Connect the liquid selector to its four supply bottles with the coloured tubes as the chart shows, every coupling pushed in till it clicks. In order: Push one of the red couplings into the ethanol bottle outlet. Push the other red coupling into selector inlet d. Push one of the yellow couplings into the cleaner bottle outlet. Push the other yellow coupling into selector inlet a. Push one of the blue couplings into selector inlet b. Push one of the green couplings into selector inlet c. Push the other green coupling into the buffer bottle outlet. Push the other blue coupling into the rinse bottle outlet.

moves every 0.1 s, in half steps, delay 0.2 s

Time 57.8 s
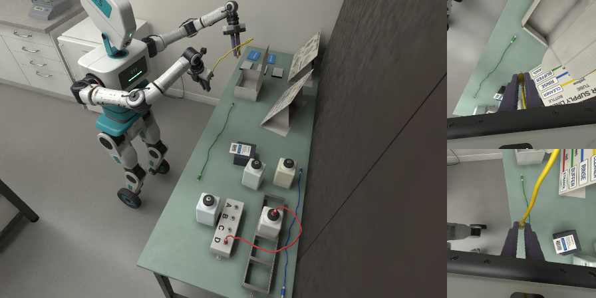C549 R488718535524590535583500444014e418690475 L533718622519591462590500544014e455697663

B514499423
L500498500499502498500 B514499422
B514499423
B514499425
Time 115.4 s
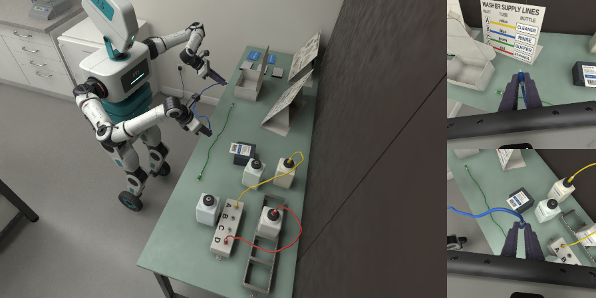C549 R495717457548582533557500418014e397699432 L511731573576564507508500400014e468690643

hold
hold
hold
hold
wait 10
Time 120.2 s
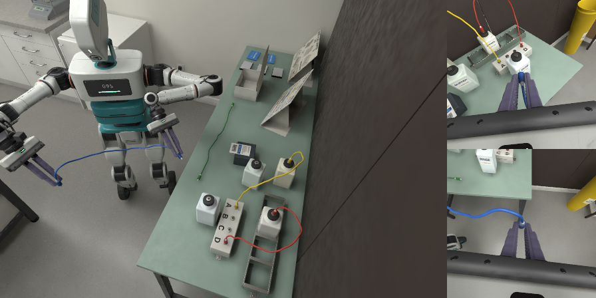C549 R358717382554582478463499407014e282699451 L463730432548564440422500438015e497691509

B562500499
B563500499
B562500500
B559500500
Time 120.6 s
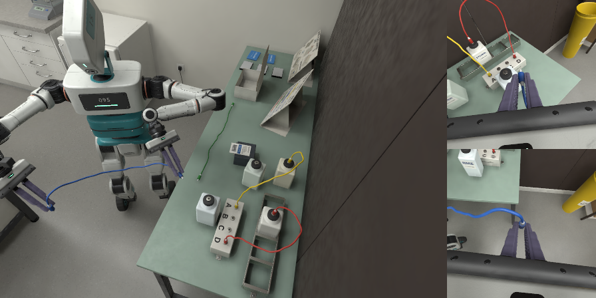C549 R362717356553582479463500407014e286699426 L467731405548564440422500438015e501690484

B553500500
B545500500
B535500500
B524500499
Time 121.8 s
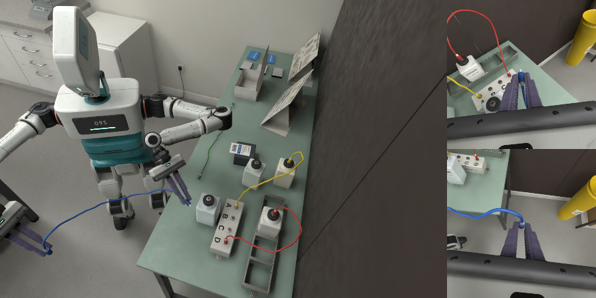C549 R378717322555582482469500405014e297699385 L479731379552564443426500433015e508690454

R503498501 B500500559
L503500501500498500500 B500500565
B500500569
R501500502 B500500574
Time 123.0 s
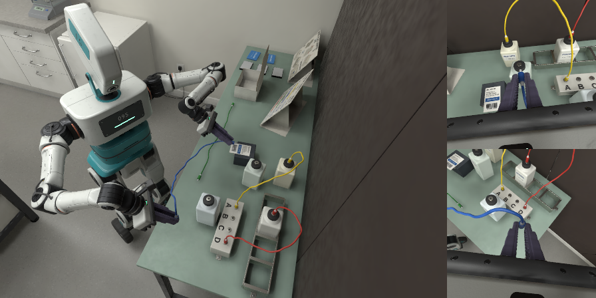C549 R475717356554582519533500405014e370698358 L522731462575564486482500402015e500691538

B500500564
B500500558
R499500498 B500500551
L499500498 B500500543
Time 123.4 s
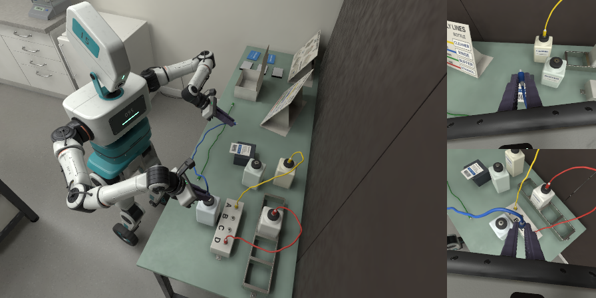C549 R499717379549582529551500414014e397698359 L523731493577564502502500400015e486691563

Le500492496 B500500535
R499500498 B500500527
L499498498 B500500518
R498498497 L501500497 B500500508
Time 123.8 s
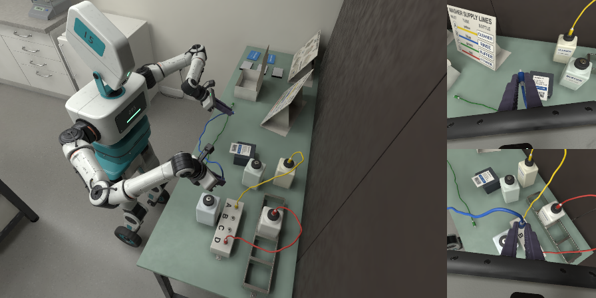C549 R511717395545582535562500421014e414699363 L521731511576564512515500401015e474690577

L501500497
hold
hold
L500500500500502500500
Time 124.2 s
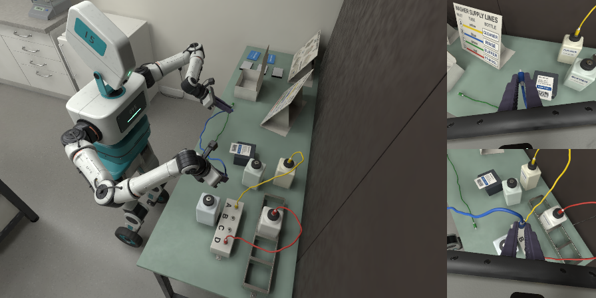C549 R513717397545582536563500423014e418699365 L520731514575564513517500401015e471690580

hold
hold
hold
hold
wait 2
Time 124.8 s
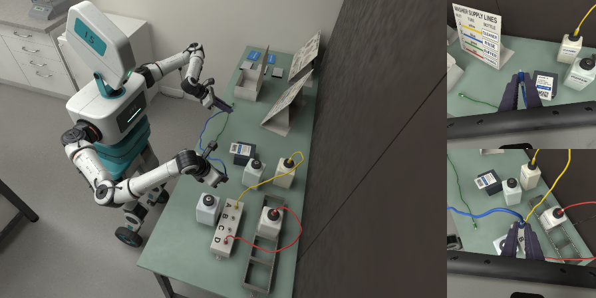C549 R513717398545582536563500423014e418699364 L520731514576564513516500401015e471690580

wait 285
R509518504502500496500 L503464498502496508500
R520536507507500492500 L507440496503492517500
R526546506511498487500 L509490500502486531500
R532546503511498482500 L507560505501482543500
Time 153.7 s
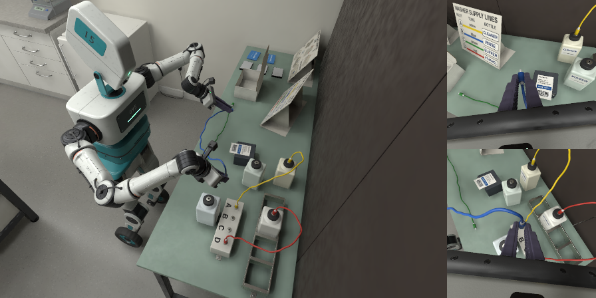C549 R513718398546581537563499423014e417700364 L520728514574566514518501402015e471688579

R539550503513498479500 L495604496497480548500
R539552501515500478500 L481614479493478548500e525526463
R533554497513500483500 L473610456489474541500
R523558496508502491500 L469600437486472531500
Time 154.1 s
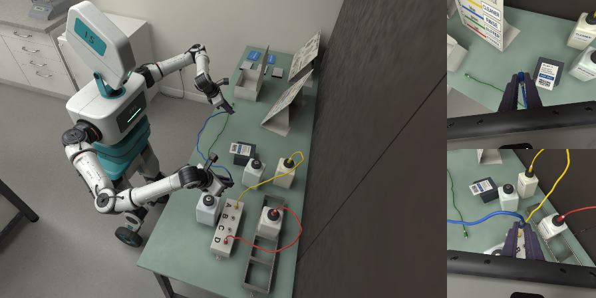C549 R520729399554572544565498424014e415710363 L521736513549585521529508404015e476689572

R517560493501502497500 L469594430491470517500
R511564487496502505500 L473592432498468504500
R504566479491504512500 L478594462507466489500
R497570474488506519500 L484596500517466477500
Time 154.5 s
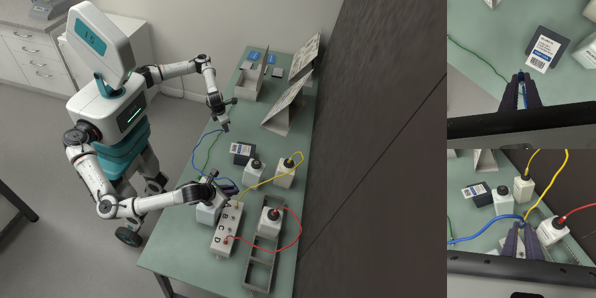C549 R526741398560564548564498423014e414720363 L515759501522595522546509412015e482696559

R493568476487506521500 L493582548522470467500
R493568479487504521500 L501566582527472462500
R496562484489504518500 L509558596527474462500e498528501
R495556487491502512500 L511558595528476464500
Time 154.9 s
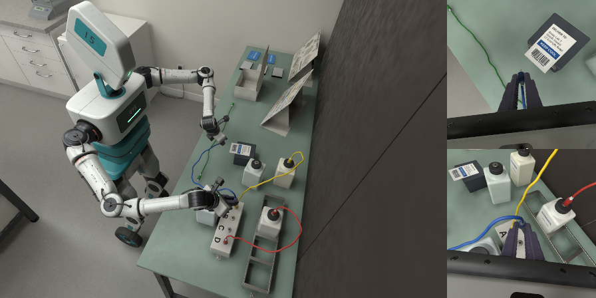C549 R526757393553574541561499421014e416720366 L512779500529587539568509427015e485705548

R497546490495502507500 L509558576524482470500
R500534496 L505560550518488478500
R500524500498500501500 L502548524509494488500
R500516500 L499534507
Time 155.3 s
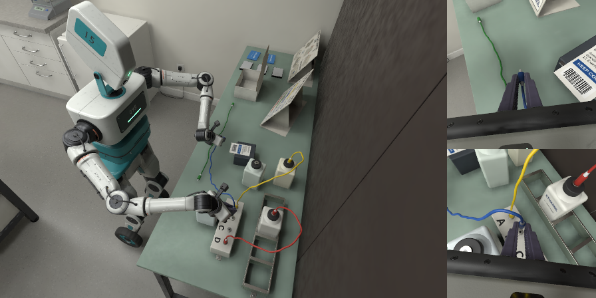C549 R525769390546582535560500420014e419721369 L513792520541568561581502442015e485714547

R500508500 L499524498
L500518500
hold
hold
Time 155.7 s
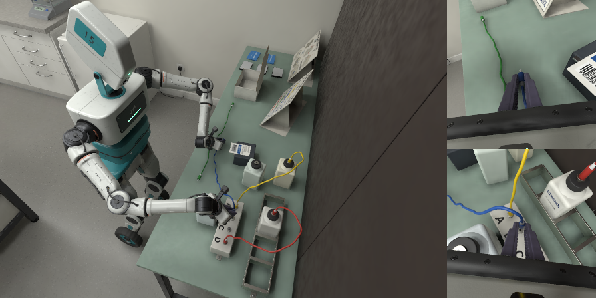C549 R525773390546582534560500420014e419723370 L513801523543563565583500444015e484720544

hold
hold
L499500498
hold
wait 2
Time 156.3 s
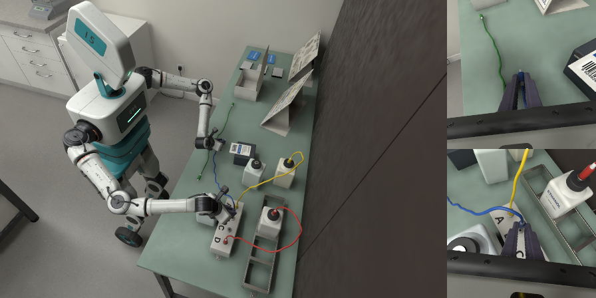C549 R525773390546582534560500420014e419723370 L513802523543563564583500444015e484720544

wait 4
R500518500
R500534500502500499500
R500542500
R499538498
R500524500
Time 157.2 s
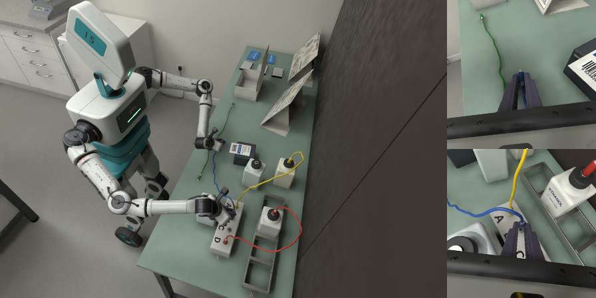C549 R525776390546582534560500420014e419724370 L513802523543563564583500444015e484720544

R500508500
hold
hold
hold
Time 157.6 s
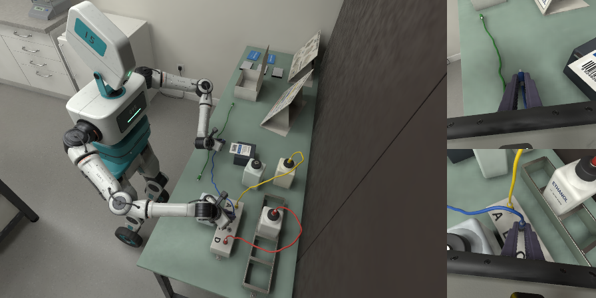C549 R525782390546582535560500420014e419727371 L513802523543563564583500444015e484720544

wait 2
R499506498
R499510498
R503510501
R504508502
R502508503
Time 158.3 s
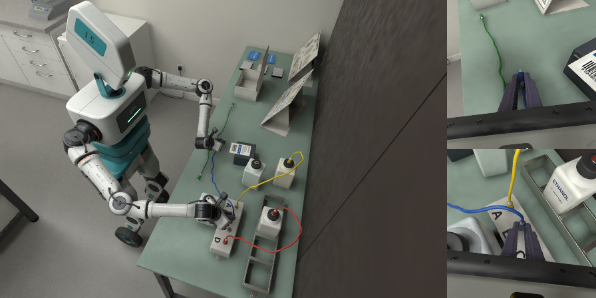C549 R525783390546582535560500420014e419727371 L513802523543563564583500444015e484720544

R500510500
R499516498499500503500 L500500500
R497520499
hold
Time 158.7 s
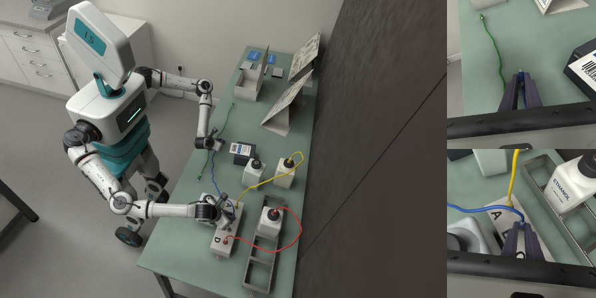C549 R525784390546581535560500420014e419727372 L513802523543563564583500444015e484720544

hold
hold
R494528497499500505500
R491542496
R488548495497500506500
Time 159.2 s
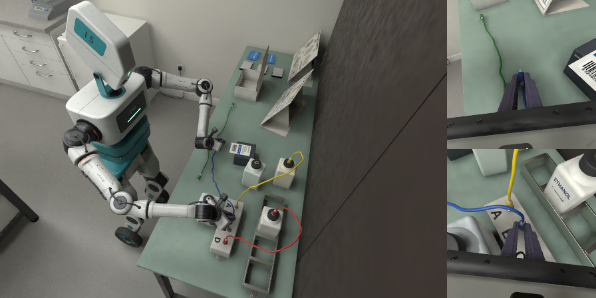C549 R525785390546582535560500420014e420728372 L513802523543563564583500444015e484720544

R485546495496500509500
R485546495
hold
hold
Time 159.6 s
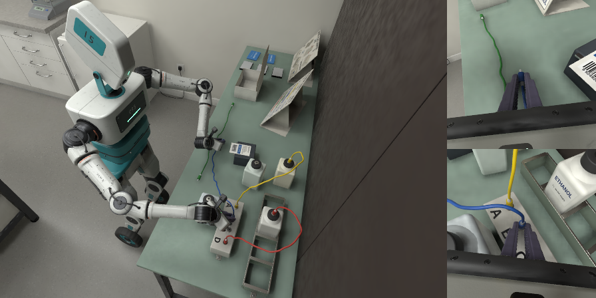C549 R525787390547581535560500420014e419729372 L513801523543563564583500444015e484720544

R486538496
R492518498499500505500
R497498502499500503500
R498494501
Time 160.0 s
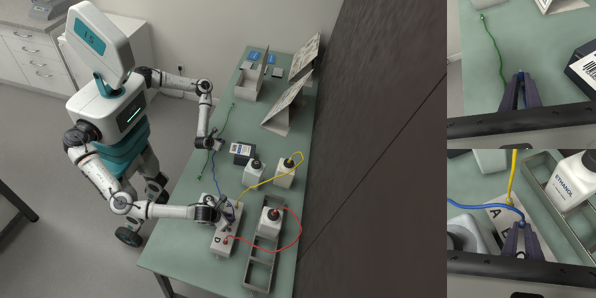C549 R525787390547581535560500420014e419729372 L513802523543563564583500444015e484720544

R498492501500500500500
hold
hold
hold
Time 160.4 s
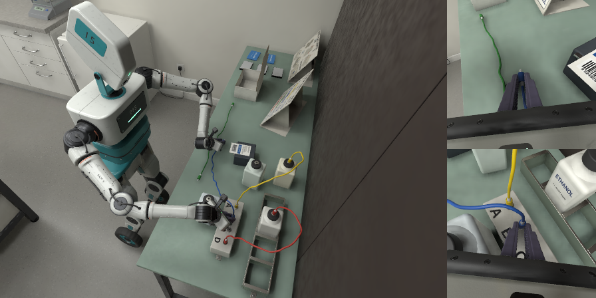C549 R525787390547582534559500419014e419729372 L513802523543563564583501444015e484720544

R498496501500500500510
R500500500
hold
R500498500
R503490501
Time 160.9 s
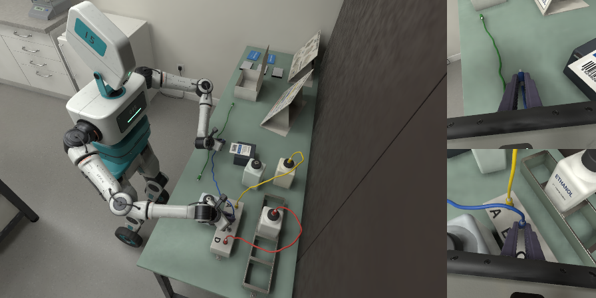C549 R525787390547581534559499419024e419729372 L513802523543563564583500444015e484720544

R506482503
R507478505
R507478505501502502500
R507478505
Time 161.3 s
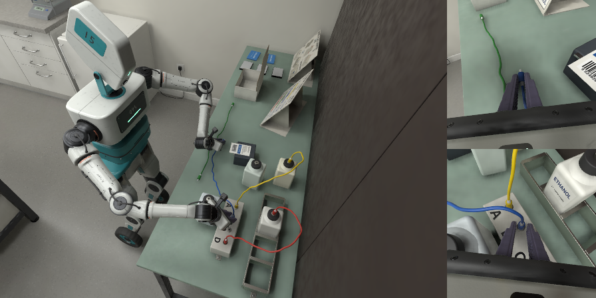C549 R526785390547581534559500419024e419728372 L513802523543563564583500444015e484720544

R506480506
R504486502
hold
hold
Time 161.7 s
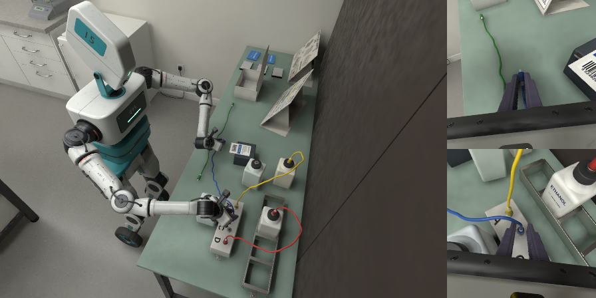C549 R527780391547582534558500419024e421726373 L513802523543563564583500444015e484720544

hold
R500502500500500500476
hold
hold
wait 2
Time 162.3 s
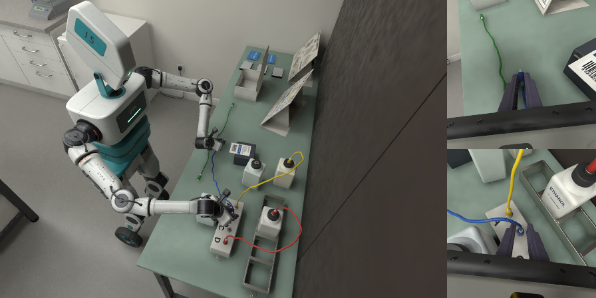C549 R528780392547582534558500419021e421725373 L513802523543563564583500444015e484720544

hold
hold
hold
hold
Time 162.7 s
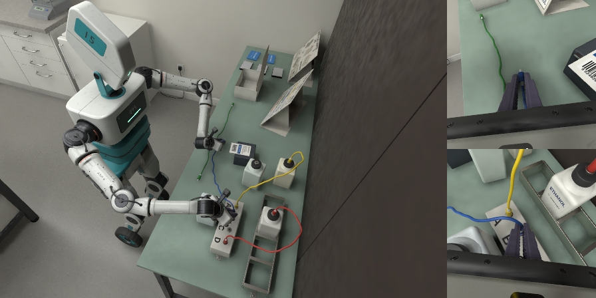C549 R528780392547582534558500419006e421725373 L513802523543563564583500444015e484720544

R496518498498500504500
R494536497497500506500
R490548494
R490558494498500508500
R490560494
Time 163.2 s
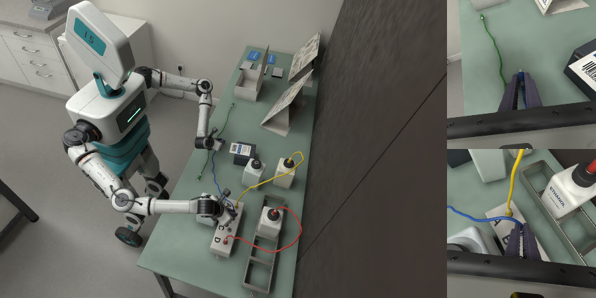C549 R528780392547582534558500419006e422725373 L513801523543563564583500444015e484720544

hold
hold
R491550496
R496528498497500506500
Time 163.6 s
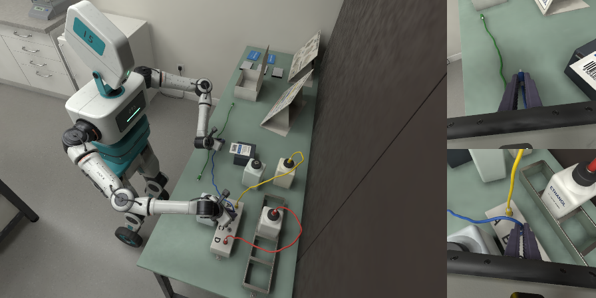C549 R527780391547581534559500419007e421726373 L513801523543563564583500444015e484720544

R501506502499500503500
R503502501
R503500501500500500500
hold
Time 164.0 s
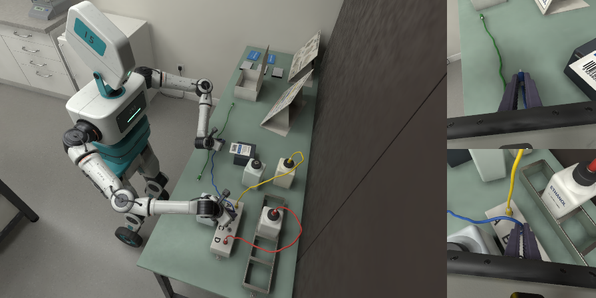C549 R527780391547582534559500419007e421726373 L513802523543563564583500444015e484720544

hold
R501500502500500500529 L500500500500500500521
hold
hold
hold
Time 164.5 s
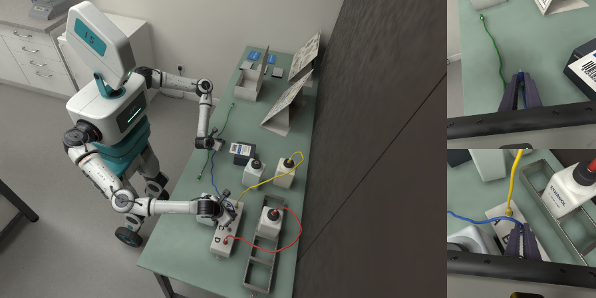C549 R528780391546582534559500419007e421725373 L513802523543563564583500444015e484720544

hold
hold
hold
hold
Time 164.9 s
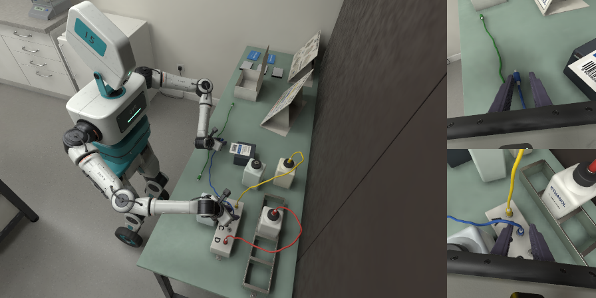C549 R528780392546582534559500419036e421725373 L513802523543563564583500444036e484720544

R496496498 L499494498
R480464486 L498462492498504501500
R463428475498500497500 L498426485495508503500
R456408472488492486500 L508402486490518510500
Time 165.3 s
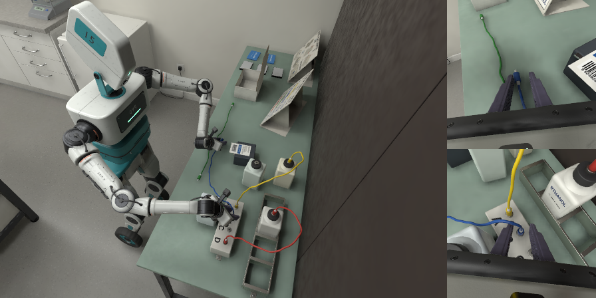C549 R528780392546582534559500419036e421725373 L513801523543563564583500444036e484720544

R458408478475484477500 L519394489487532517500
R468416488465480471500 L519396489485542522500
R476428495458480471500 L513398483486546524500e474424584
R484438500456480475500 L502398471490548519500e473436566
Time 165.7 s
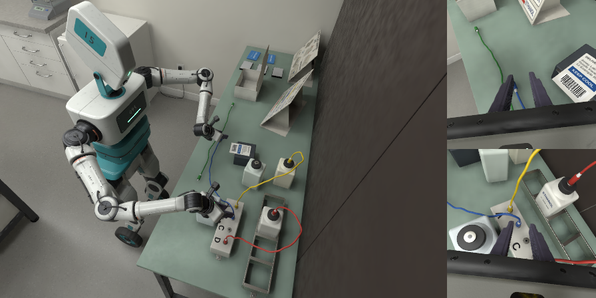C549 R519762386553580528562486423036e410721361 L515781520547571553574501432036e484707555

R489442504453480478500 L493400463495550515500e475446544
R489446504452480484500 L499396466499552505500e472452544
R488448502451480487500 L516388475501554495500
R485452497450480489500 L537392493503550482500
